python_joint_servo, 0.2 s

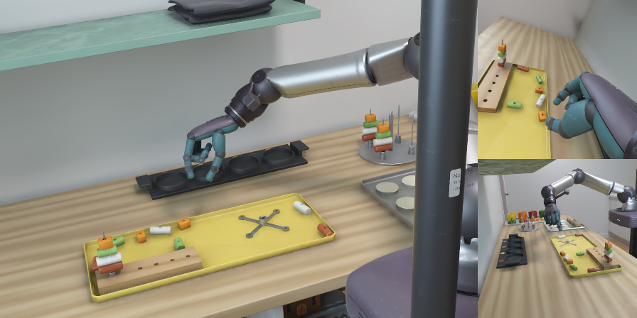R joints 24 67 69 75 -11 45 -47, 583 282 948, -22 32 -92, 35 91 23, 13, tips 15 27 125, 16 67 126, 7 44 74, -10 41 66, -21 39 59. Torso joints 637. Base. Camera -553 526 1498, 87 -26 -41, -32 -94 -9
arm.servo_j([0.411, 1.172, 1.200, 1.313, -0.196, 0.793, -0.818])
arm.gripper.move(0.013)
arm.move_thumb(0.015, 0.027, 0.125)
arm.move_index(0.016, 0.067, 0.126)
arm.move_middle(0.007, 0.044, 0.074)
arm.move_ring(-0.010, 0.041, 0.066)
arm.move_little(-0.021, 0.039, 0.059)
torso.move(0.637)
base.move(0.000, 0.000, 0.000)

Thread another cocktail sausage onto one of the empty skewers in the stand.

arm.servo_j([0.236, 1.247, 1.202, 1.202, -0.193, 0.815, -0.837])
arm.move_thumb(0.015, 0.026, 0.125)
arm.move_index(0.016, 0.066, 0.126)
arm.move_ring(-0.010, 0.040, 0.065)
